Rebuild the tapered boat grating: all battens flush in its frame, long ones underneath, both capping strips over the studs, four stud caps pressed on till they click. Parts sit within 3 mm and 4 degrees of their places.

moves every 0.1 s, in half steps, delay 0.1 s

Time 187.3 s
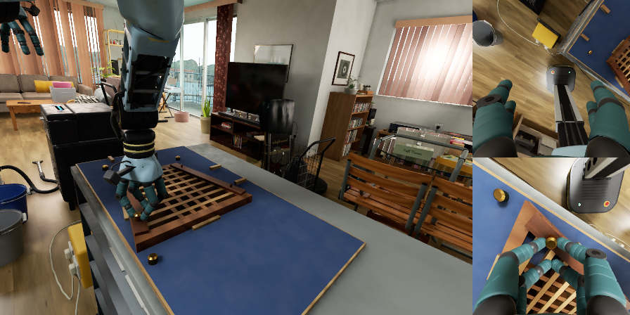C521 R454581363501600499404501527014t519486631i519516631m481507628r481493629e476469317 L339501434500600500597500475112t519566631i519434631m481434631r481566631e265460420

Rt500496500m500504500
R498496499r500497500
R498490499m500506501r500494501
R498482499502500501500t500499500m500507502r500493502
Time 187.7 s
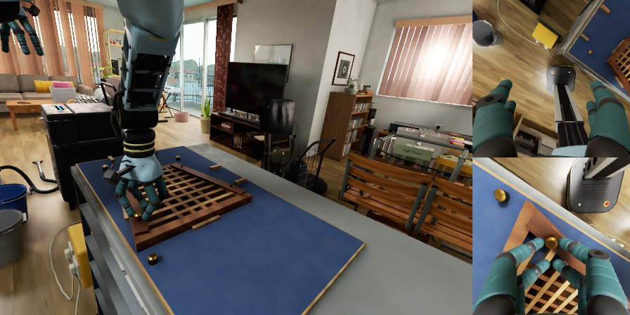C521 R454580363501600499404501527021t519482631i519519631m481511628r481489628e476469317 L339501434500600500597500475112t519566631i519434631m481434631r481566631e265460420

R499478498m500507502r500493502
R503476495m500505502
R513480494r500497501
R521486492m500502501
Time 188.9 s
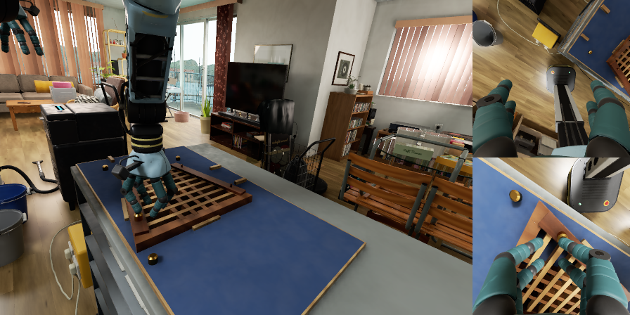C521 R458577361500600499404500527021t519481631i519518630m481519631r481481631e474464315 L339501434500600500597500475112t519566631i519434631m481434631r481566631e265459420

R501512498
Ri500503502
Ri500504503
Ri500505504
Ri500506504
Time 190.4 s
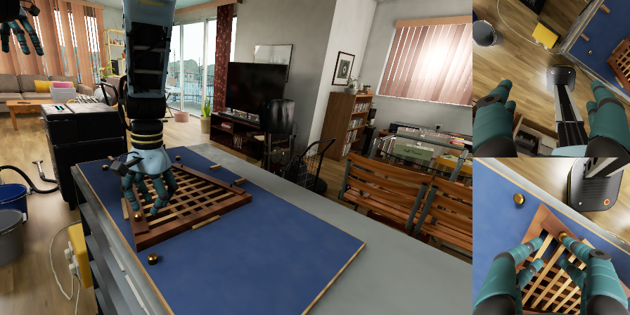C521 R460575359500600500405500531027t519480631i519523632m481520631r481480631e472458314 L339501434500600500597500475112t519566631i519434631m481434631r481566631e265459420

R534498437500544500500i500498499
R537500430500548500500
R538500427500548500500e478464494
R536500434499544498500
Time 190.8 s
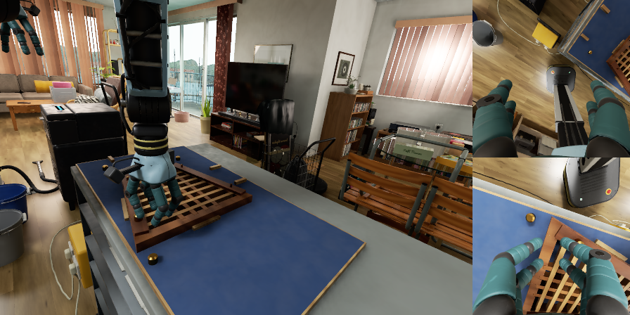C521 R465575350500600500414500551025t519480631i519521631m481520631r481479631e469453312 L339501434500600500597500475112t519566631i519434631m481434631r481566631e265460420

R529502446500538500500
R518504462500526500500
R511508478
R503508489498506499500
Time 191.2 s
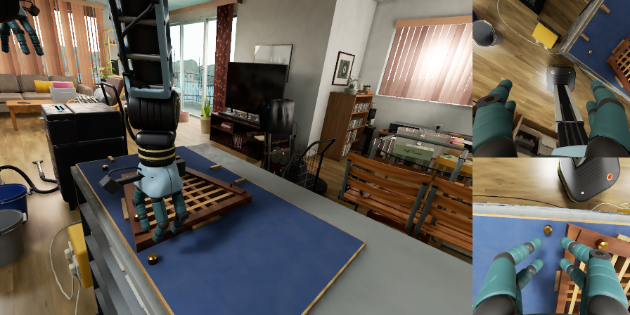C521 R470575341500600501429499570025t519480631i519521631m481520631r481479631e466450311 L339501434500600500597500475112t519566631i519434631m481434631r481566631e265460420

hold
hold
R498500499500500500500
hold
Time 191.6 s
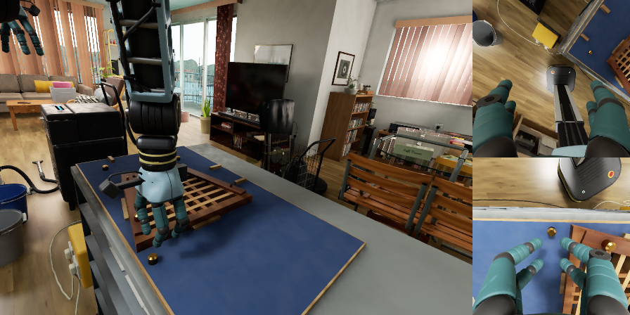C521 R471576340500600500430500571025t519480631i519521631m481520631r481479631e467450311 L339501434500600500597500475112t519566631i519434631m481434631r481566631e265460420

hold
R498506499
R498516499
R498530499
R498540499
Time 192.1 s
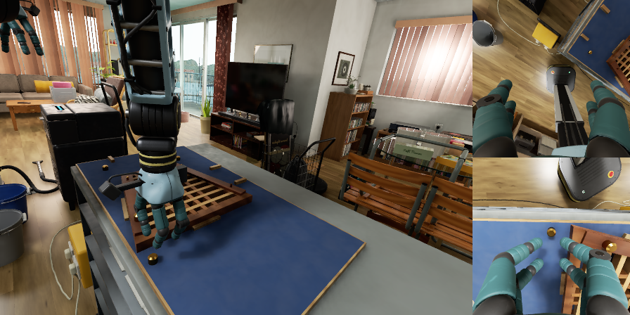C521 R471577340500600500430500571025t519480631i519521631m481520631r481479631e467452311 L339501434500600500597500475112t519566631i519434631m481434631r481566631e265460420

R498546501
R498546499
R499540498
R498530499
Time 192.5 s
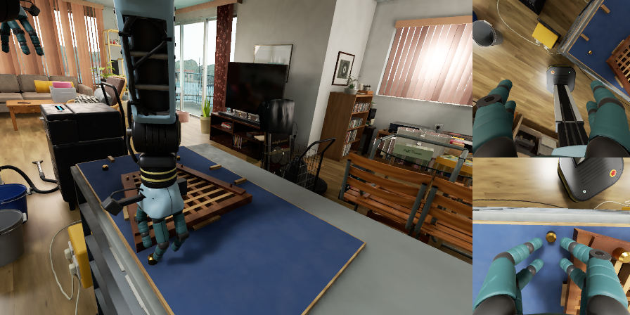C521 R471585340500600500430500571025t519480631i519521631m481520631r481479631e471459311 L339501434500600500597500475112t519566631i519434631m481434631r481566631e265460420

hold
hold
hold
R498500499
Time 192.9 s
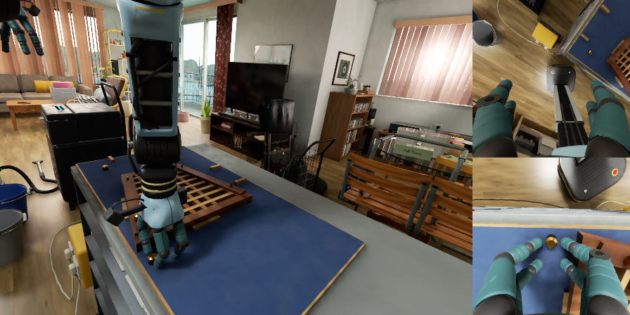C521 R471589340500600500430500571025t519480631i519521631m481520631r481479631e473463312 L339501434500600500597500475112t519566631i519434631m481434631r481566631e265460420

hold
Rt500505500i500495500m500495500r500505500
hold
Rt500505500i500495500m500495500
Rt500505500i500495500m500495500r500505500
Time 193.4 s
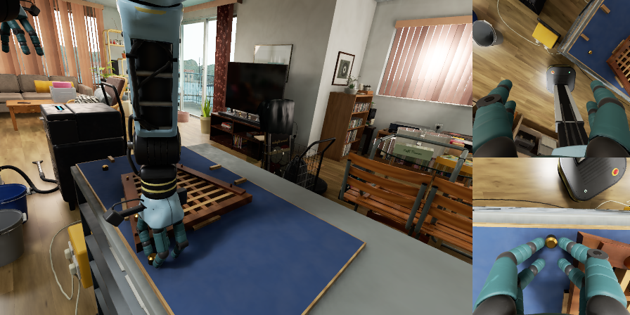C521 R471589340500600500430500571017t519484631i519517631m481517631r481483631e473463312 L339501434500600500597500475112t519566631i519434631m481434631r481566631e265460420

Rt500501500i500499500m500495500r500505500
Rt500501500i500498500m500499500r500501500
Rt500505498i500492497m500495498r500504498
Rt500509496i500487494m500490495r500509495
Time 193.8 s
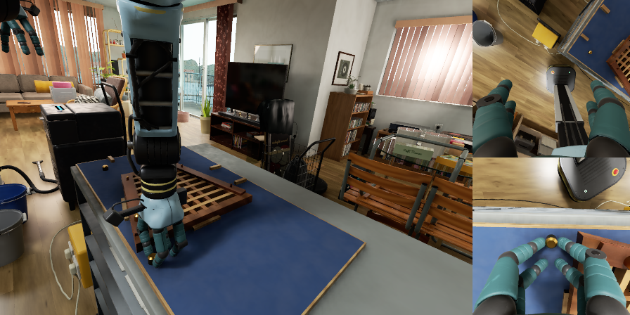C521 R471589340500600500430500571015t519485632i519516632m481512631r481487631e473463312 L339501434500600500597500475112t519566631i519434631m481434631r481566631e265460420

Rt500511495i500484493m500487494r500512494
Rt500510496r500509496
R498494499i500484494
R498484499r500506498
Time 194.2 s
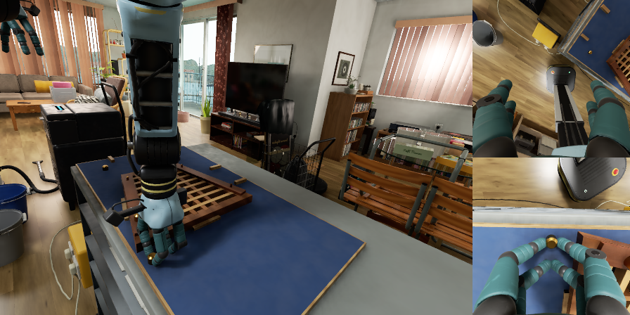C521 R471589340500600500430500571012t519487630i519515631m481505628r481493628e473463312 L339501434500600500597500475112t519566631i519434631m481434631r481566631e265460420

R498468499
R500454500
R506444513500496500500
R516440535500488500500
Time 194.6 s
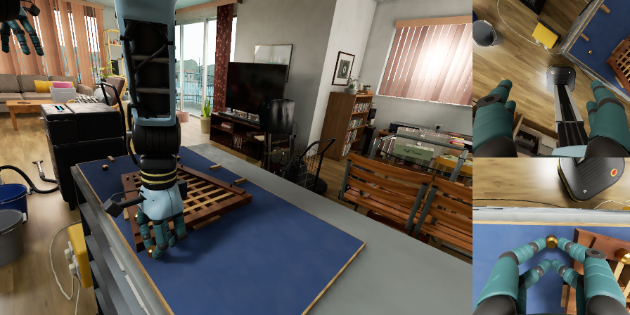C521 R471582340500600500430500571012t519487630i519515631m481505628r481493628e470457311 L339501434500600500597500475112t519566631i519434631m481434631r481566631e265460420

R531448566500478500500
R543462594500468500500
R552476614501462502500
R557488625502460501500
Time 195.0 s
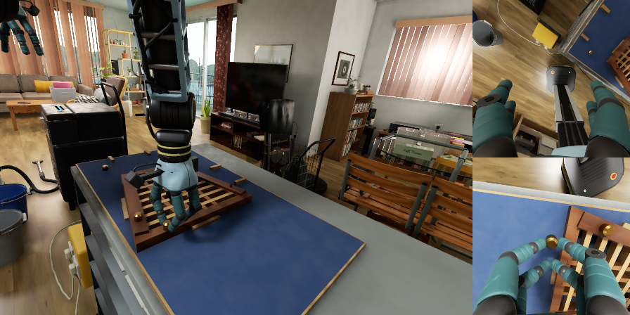C521 R476575352500600499421501561012t519487630i519515631m481505628r481493628e469454312 L339501434500600500597500475112t519566631i519434631m481434631r481566631e265460420

R558494627502460499500
R558496627502458499500
R558498627502458499500
R558498629502458499500
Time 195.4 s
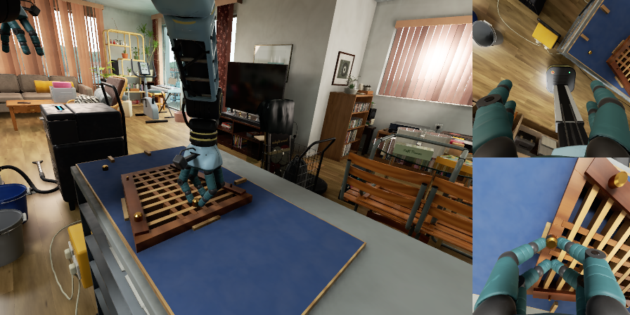C521 R487575373499600499408500540012t519487630i519515631m481505628r481493628e475467316 L339501434500600500597500475112t519566631i519434631m481434631r481566631e265460420

R560498629501458498500
R560498627501458498500
R556500619501462498500
R549500609501466498500
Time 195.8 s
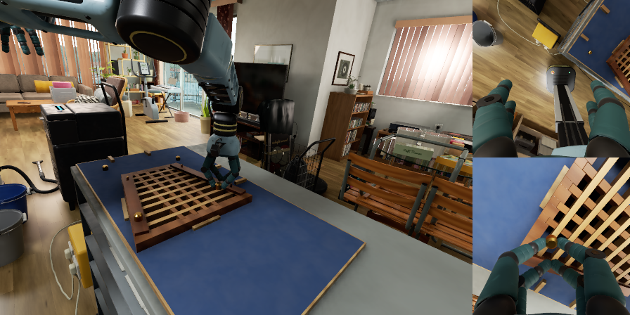C521 R497574395499600500401499516012t519487630i519515631m481505628r481493628e479488325 L339501434500600500597500475112t519566631i519434631m481434631r481566631e265460419

R536504584501474496500
R521510552501482496500
R509514525
R504514507
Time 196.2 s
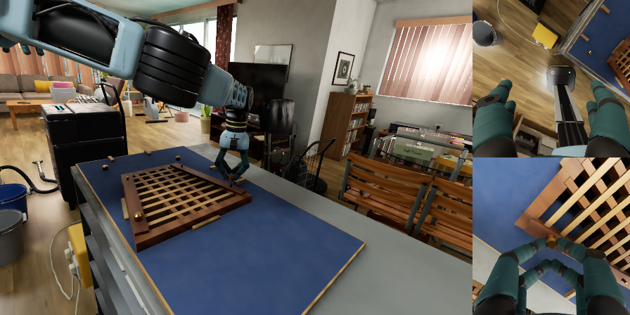C521 R503576409498600500400498501012t519487630i519515631m481505628r481493628e477505339 L339501435500600500597500475112t519566631i519434631m481434631r481566631e265459419

R502512501
R500506500
hold
hold
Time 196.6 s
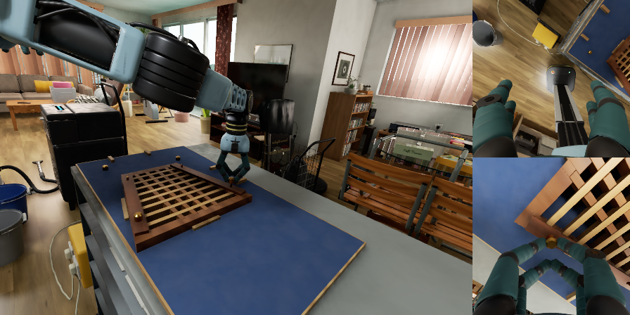C521 R504578410499600500400499501012t519487630i519515631m481505628r481493628e476506340 L339501434500600500597500475112t519566631i519434631m481434631r481566631e265459419

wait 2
R497498497
hold
R497500497502500501500
R499502496
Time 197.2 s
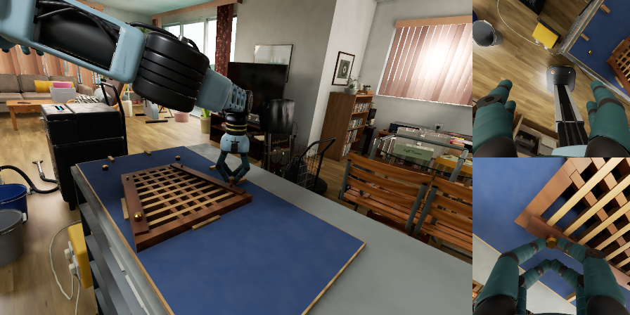C521 R503578409500600500400500501012t519487630i519515631m481505628r481493628e477506339 L339501434500600500597500475112t519566631i519434631m481434631r481566631e265459419

R499504498
R498506499
R498508499
R498510499i500483492
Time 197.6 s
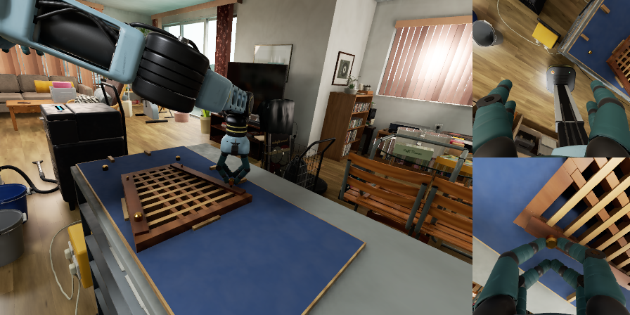C521 R504579409499600501400499501012t519487630i519515631m481505628r481493628e476506339 L339501434500600500597500475112t519566631i519434631m481434631r481566631e265459419

R498510499
R497508497
hold
hold
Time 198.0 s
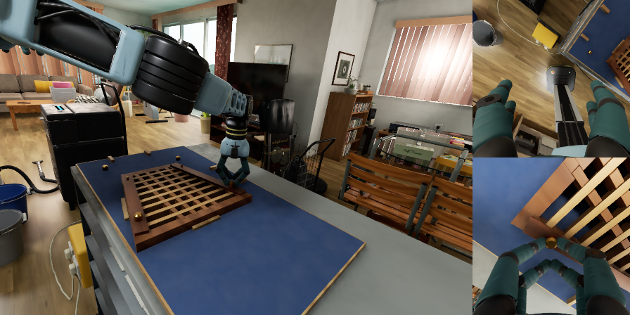C521 R504581409499600501400499501012t519486630i519514631m481505628r481493628e476507340 L339501434500600500597500475112t519566631i519434631m481434631r481566631e265459419

hold
R498496499t500507498i500488495m500495498r500505498
Rt500502499i500496498m500498499r500502499
Rt500499500i500501500m500501500r500499500
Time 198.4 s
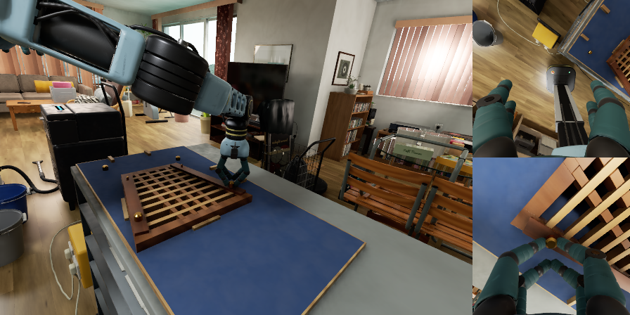C521 R503581409499600501400499501012t519486631i519514631m481506628r481493628e476507340 L339501434500600500597500475112t519566631i519434631m481434631r481566631e265459419

R498496499t500497500i500503500m500503500r500497500
Rt500496500i500504500m500504500r500496500
R498494499r500496500
R498490499499500498500i500501500m500506501r500495501
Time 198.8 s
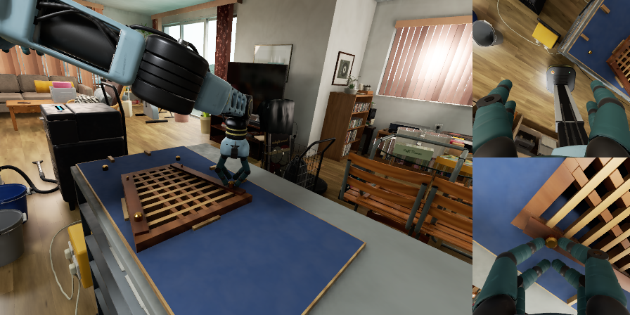C521 R504580409499600501400499501019t519482631i519518631m481509628r481490628e476507340 L339501434500600500597500475112t519566631i519434631m481434631r481566631e265459419

R498482499498500499500i500501500m500507502r500494502
R498478499m500507502r500494502
R501474498t500499500m500506502r500495502
R510478499r500496501
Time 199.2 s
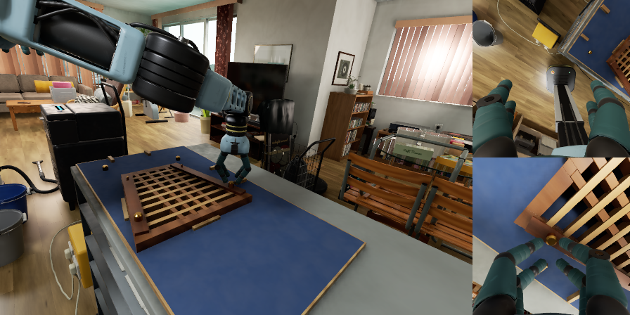C521 R504578409500600500400500501022t519481631i519519631m481516630r481484630e476506339 L339501434500600500597500475112t519566631i519434631m481434631r481566631e265459419

R520484499m500503501
R522494498
R520502497
R512506499
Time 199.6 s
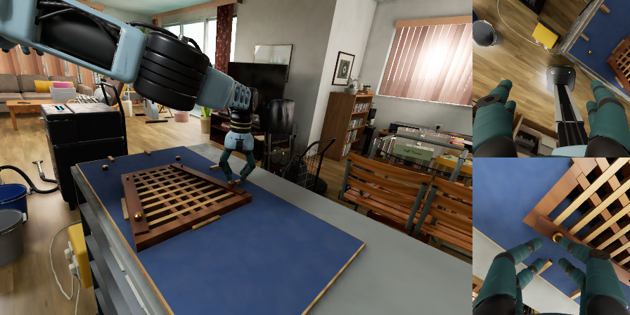C521 R507576409499600500400499501023t519480631i519520631m481519631r481481631e477506340 L339501434500600500597500475112t519566631i519434631m481434631r481566631e265459419

R506508498
R499510498
R498510499
R498512499
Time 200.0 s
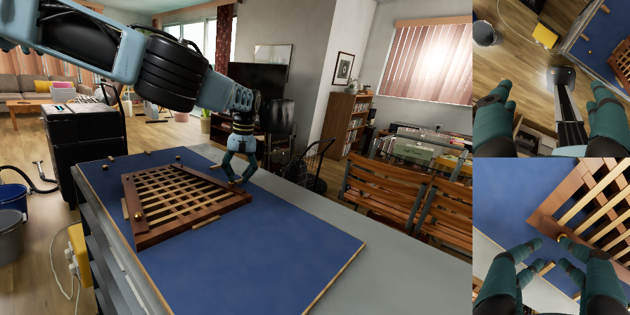C521 R508577409499600500400499501023t519480631i519519631m481519631r481481631e476506341 L339501434500600500597500475112t519566631i519434631m481434631r481566631e265459419

R499514498
R499514498
Ri500502502
hold
R501510498501498498500
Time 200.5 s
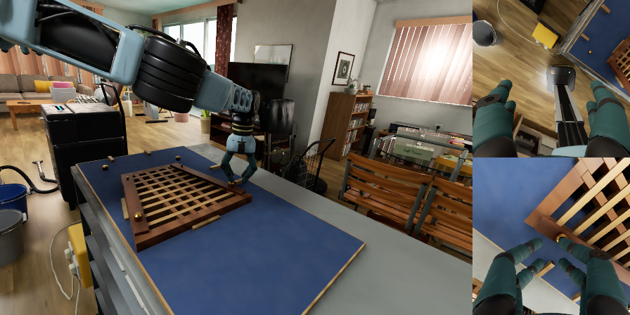C521 R508578409499600500400499501021t519480631i519518630m481519631r481481631e476507342 L338501434500600500597500475112t519566631i519434631m481434631r481566631e265460420

Ri500503503
hold
R501512498i500504503
R501508498
R501498498
R501490498t500499500i500506502m500501500r500498500
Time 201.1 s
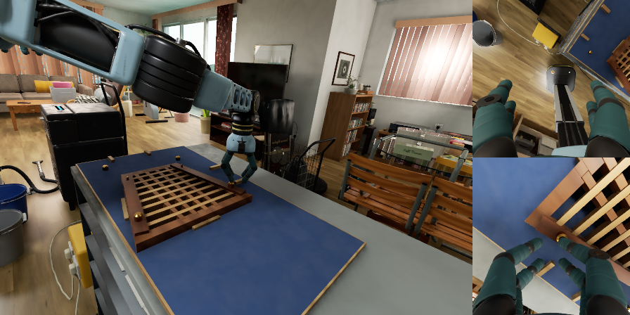C521 R508577409500600500400500500022t519480631i519518631m481519631r481481631e476507342 L338501434500600500597500475112t519566631i519434631m481434631r481566631e265460420

R499484498i500506502
R497482497m500501500
R495482497i500500499
Ri500497498
